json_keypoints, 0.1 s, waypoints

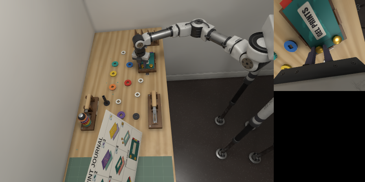R 845 -111 50, -1 -1 -100, -99 16 1, 25. Base. Camera 606 703 1008, 20 -52 -83, -97 -20 -12
{"arm": {"points": [846.4, -108.8, 170.4, 866.7, -114.2, 50.1, 822.7, -106.9, 50.7]}, "base": [0.0, 0.0, 0.000]}

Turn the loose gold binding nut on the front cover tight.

{"arm": {"points": [846.1, -108.7, 171.0, 853.7, -122.5, 51.1, 835.5, -98.0, 51.0]}, "base": [-0.1, -0.2, 0.000]}
